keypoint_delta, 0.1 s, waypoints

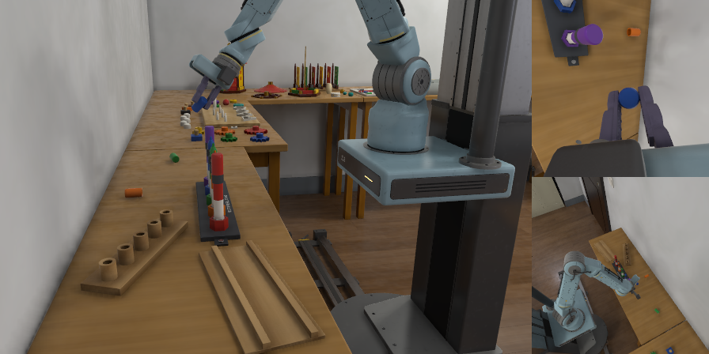R -144 165 1096, -49 80 -35, -73 -59 -34, 20. Base. Camera 361, 0 30 95, 100 0 0

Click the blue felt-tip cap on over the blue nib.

R494487479514498486539526503 B500500500
